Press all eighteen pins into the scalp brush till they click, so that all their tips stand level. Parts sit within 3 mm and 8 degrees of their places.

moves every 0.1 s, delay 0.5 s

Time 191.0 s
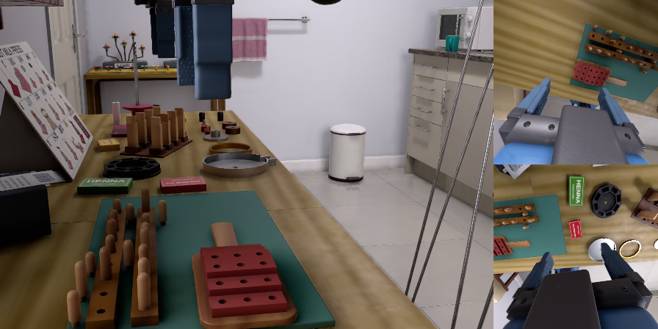C515 R461518498500600500474500596094e536482511 L490517371500600500473500596094e563479398

hold
B502497498
B508489494
B515478489
B521470485
B524466483
B523466483
B519471485
B513481490
B506493496
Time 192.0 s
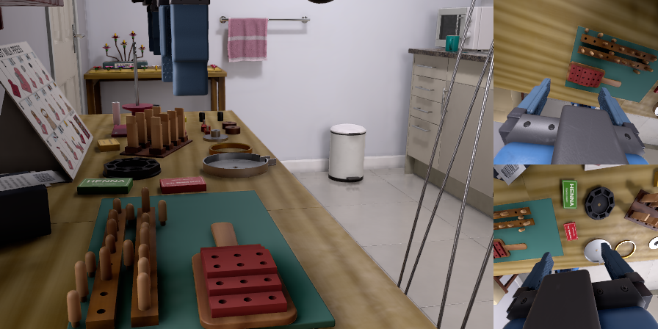C515 R453517511500600500477499597094e530482520 L478517383500600500477500597094e553479406

hold
hold
hold
hold
hold
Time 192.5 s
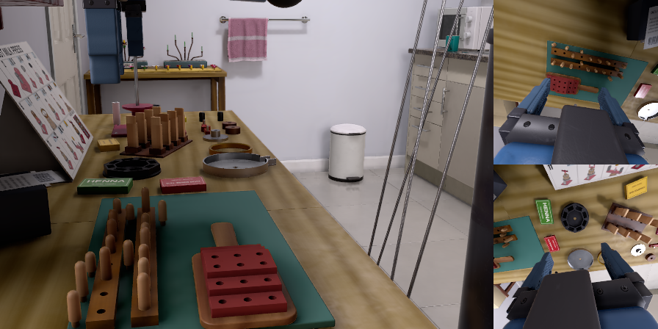C515 R443518529501600499481501598094e520482535 L462517400501600499481501598094e537479420

hold
hold
R502498498
hold
R501499499
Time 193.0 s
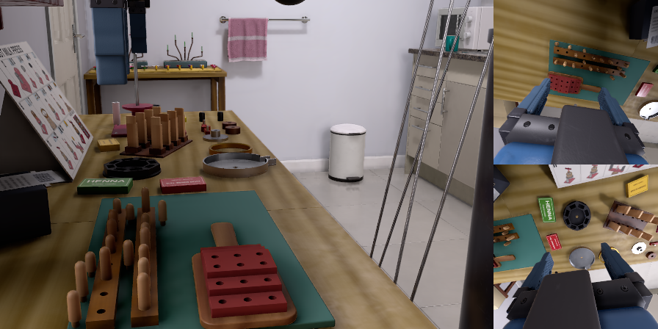C515 R444518527500600500481500598094e520482534 L463517398500600500481500598094e538479419

R500503501e500503500 L500503501e500503500
R499511502e500510500 L499509502e500510500
R499518501e500517500 L500517501e500517500
R500523500e501521500 L500523500e501521500
R501525499e501522500 L500526499e501522500
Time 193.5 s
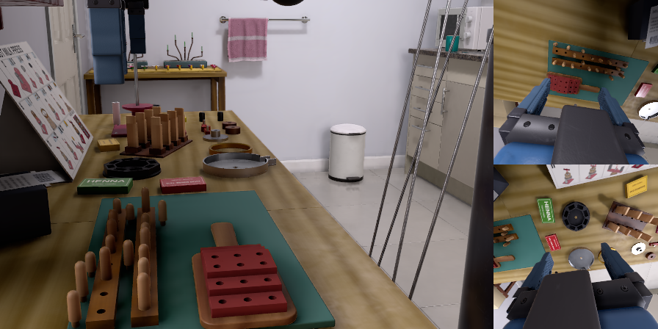C515 R444517527500600500481500598094e520482535 L463518398500600500481500598094e538479419

R501523499e501521500 L501523499e501521500
R501519500e500520500 L501519500e500520500
R500519500e500520500 L500518501e500520500
R500520501e500520500 L500519501e500520500
R500519500e500520500 L500519500e500520500
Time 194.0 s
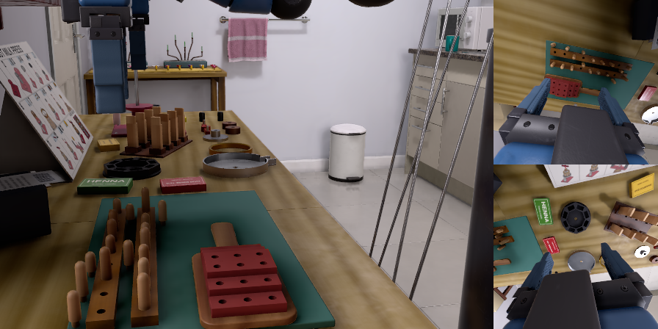C515 R444528527500600500481500598094e521492535 L463528398500600500481500598094e538488419

R500517500e499520500 L500517500e499520500
R500512500e498518500 L500512500e498518500
L500505500
hold
hold
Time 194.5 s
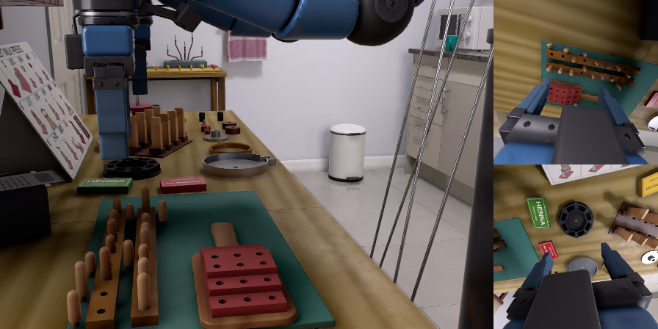C515 R444539527500600500481500598094e521503535 L463539398500600500481500598094e538499419

R501501500
hold
L501500501500500500460
L501500508500500501460
L501499517500500501460
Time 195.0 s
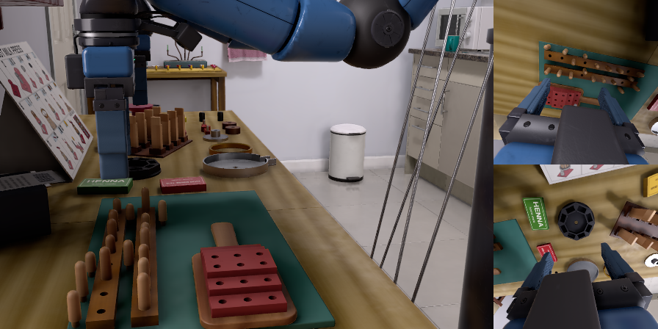C515 R444542527500600500481500598094e520507535 L463542398500600500481500598094e537504419

L502497526500501502500
L502496533499501503460
L503497537499501503460
L503497538500501502462
L502497537500501502500
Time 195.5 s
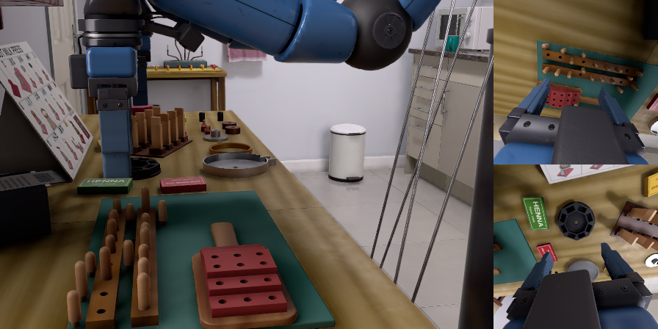C515 R444543527500600500481500598094e520507535 L463542403499600500481500598082e539505421

L502497534500501503500
L502498528
L502498521500501501500
L501499511
hold
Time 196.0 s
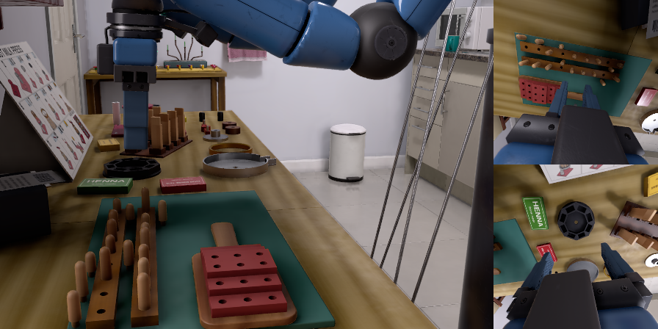C515 R444543527500600500481500598094e520507535 L464540422494600499483500599022e543509430

hold
hold
L497502511
L493507523
L491517531
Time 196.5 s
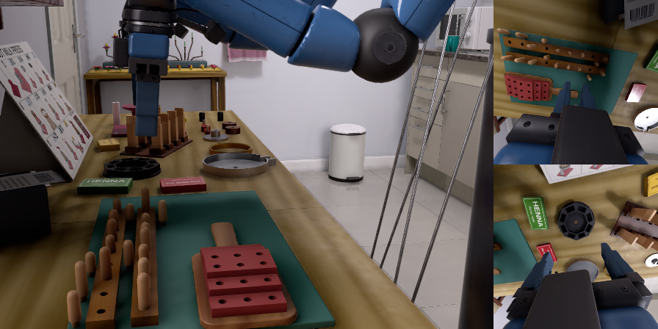C515 R444543527500600500481500598094e520507535 L465540431492600498484500599022e545510433

L491527534
L492536532
L493539526
L495534517
L497525510
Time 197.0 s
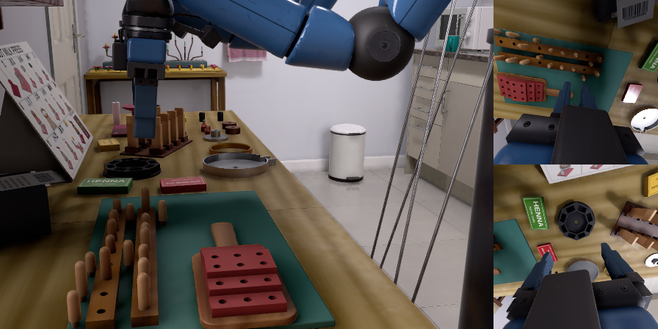C515 R444543527500600500481500598094e520507535 L462544440492600498484500599022e543509436

L499513505
L500504502
hold
hold
L501511500
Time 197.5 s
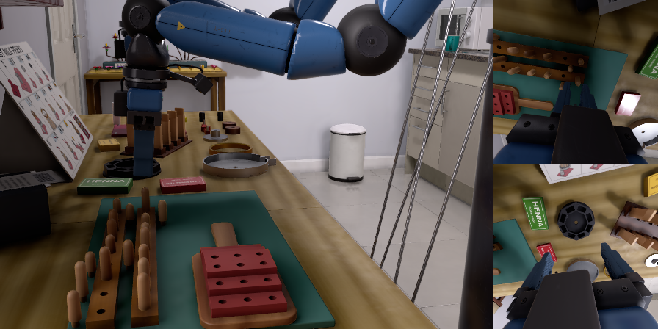C515 R444543527500600500481500598094e520507535 L459562452492600498484500599022e542508441

L501521500
L501519500
L500511500
L501505500
L500501500
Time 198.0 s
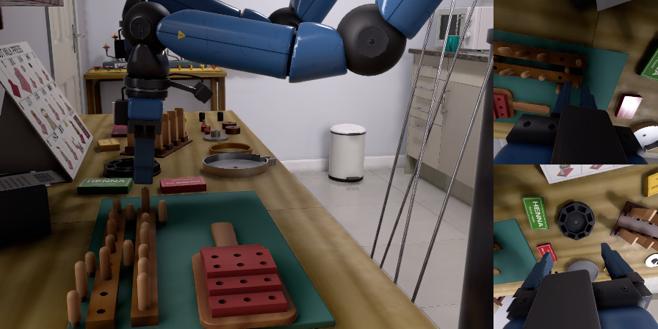C515 R444543527500600500481500598094e520507535 L459565453492600499484500599022e543508441

hold
L500500500500499500478
hold
hold
hold
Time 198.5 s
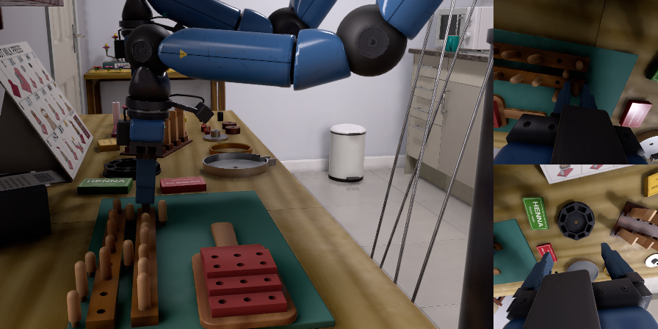C515 R444543527500600500481500598094e520507535 L459571453492600499484500599022e543509441

L501498500
L501489499
L502480497
L508475488
L516475478
L521480469
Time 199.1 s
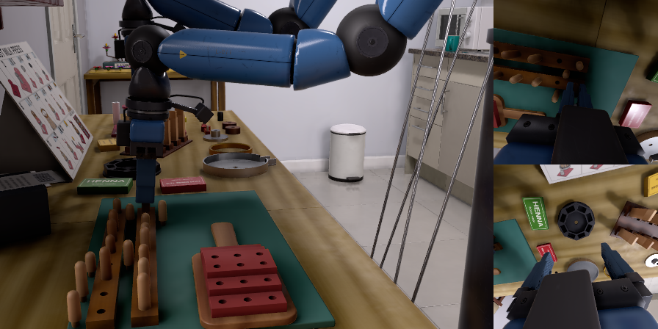C515 R444543527500600500481500598094e520507535 L459571453492600498483500599011e543509441

L524487464500500500500
L525492463
L525495463
L525497463
L525498463
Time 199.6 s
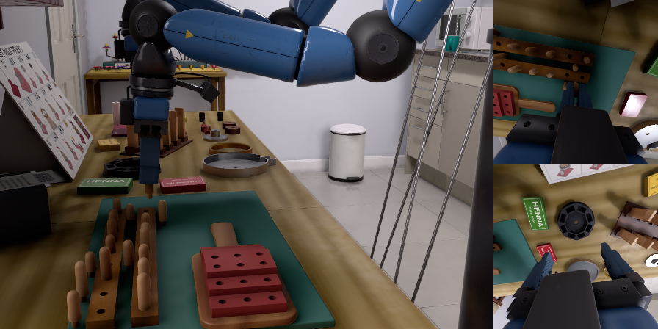C515 R444543527500600500481500598094e520507535 L465559444491600499483500599011e549512437

L525499463
L523499465
L518499472
L513500480
L507500490
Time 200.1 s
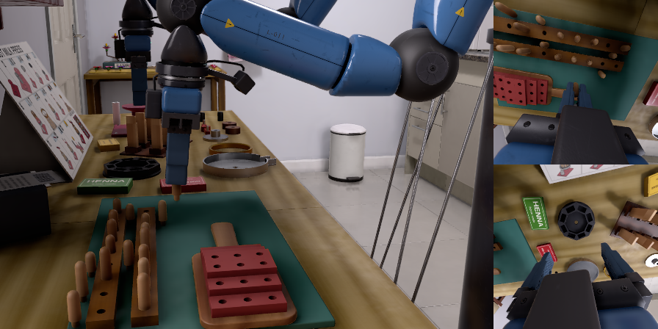C515 R444543527500600500481500598094e520507535 L479556423491600499483500599011e561517431

hold
L500500500
hold
hold
hold
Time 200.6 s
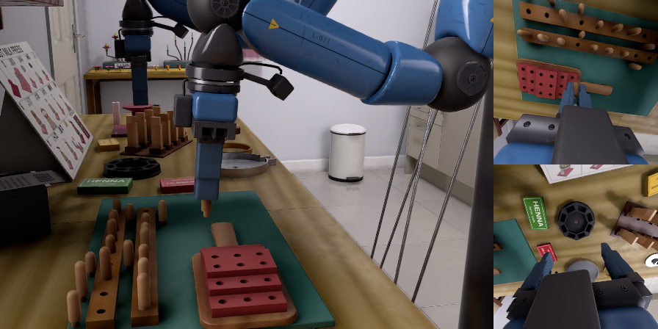C515 R444543527500600500481500598094e520507535 L488556410491600499483500599011e568519428

hold
L500499501
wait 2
L500500500
hold
L501507500
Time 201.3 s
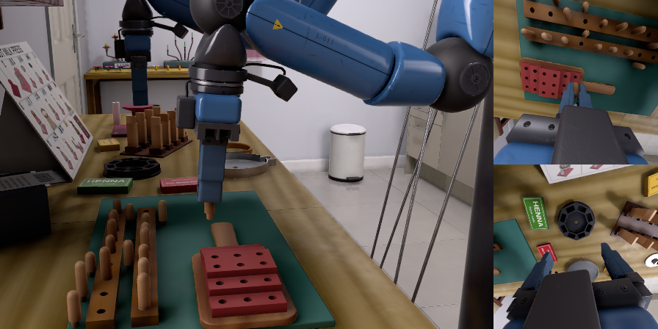C515 R444543527500600500481500598094e520507535 L488556410491600499483500599011e568519429

L501520500
L501525500
L501521500
L501516500
L501512500
L500511500
L500513500
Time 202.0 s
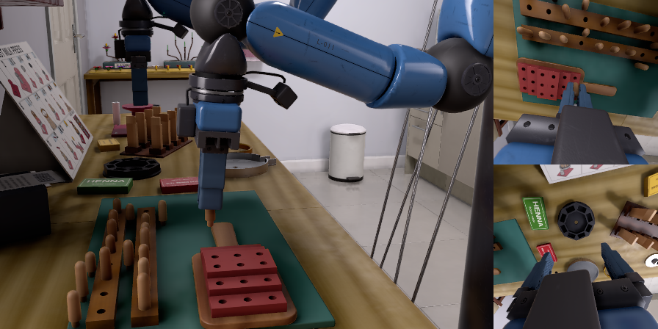C515 R444543527500600500481500598094e520507535 L488562410492600499483500599011e569520429

L500514500
hold
L501506500
L500499500
L500496500
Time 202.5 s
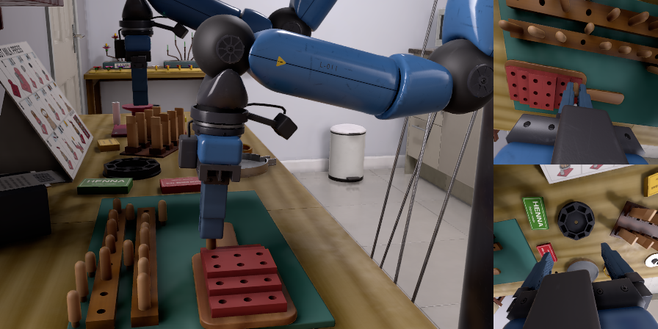C515 R444542527500600500481500598094e520507535 L488569410491600498483500599011e570520429

L500495500
hold
hold
hold
hold
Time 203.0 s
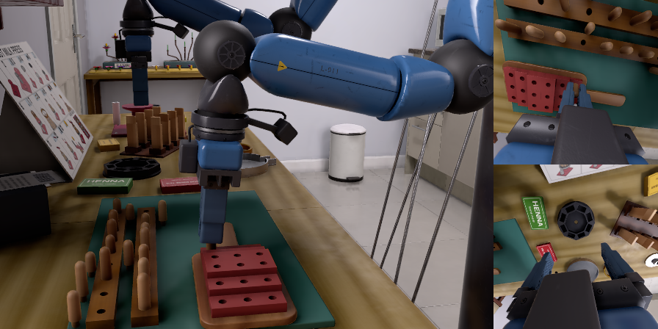C515 R444543527500600500481500598094e520507535 L488569410492600499483500599011e571520429

L500502500
L500504500500500500510
L501502501500500500505
hold
hold
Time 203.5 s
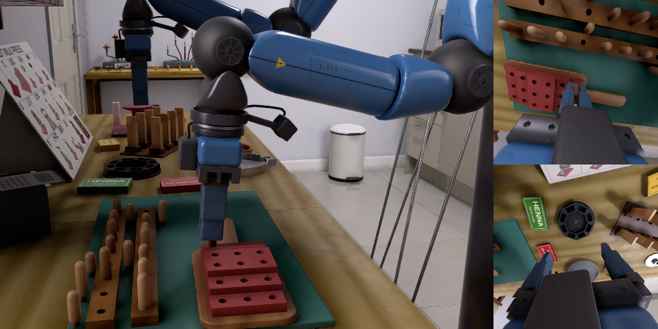C515 R444542527500600500481500598094e520507535 L488569410491600499483500599011e570520429

L500498500
L500488500
L499475500
L493466504
L485465510500500500506
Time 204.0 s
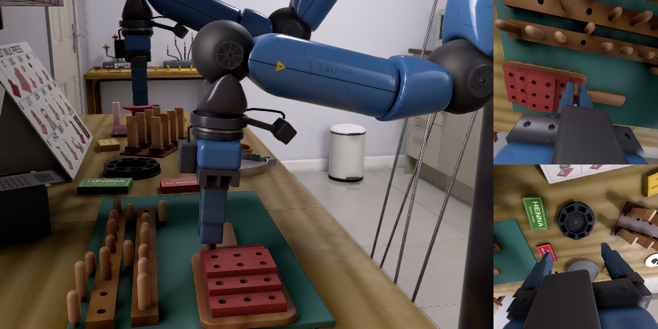C515 R444543527500600500481500598094e520507535 L488570410491600499483500599016e571520429

L471477518
L459493524
L454504527
R500500500 L454510527
L457515526
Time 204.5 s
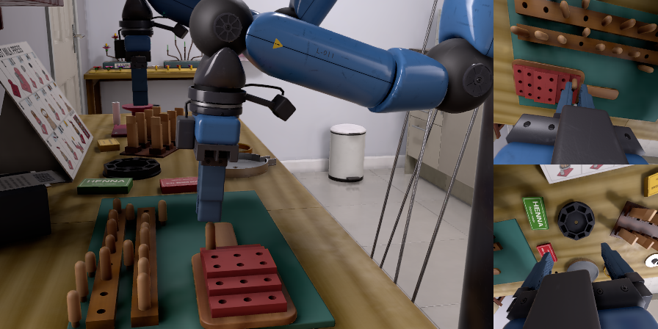C515 R444542527500600500481500598094e520507535 L485556412491600498483500599016e566519429

L461518524
L470518519
L479516513
L490509506
L497502501
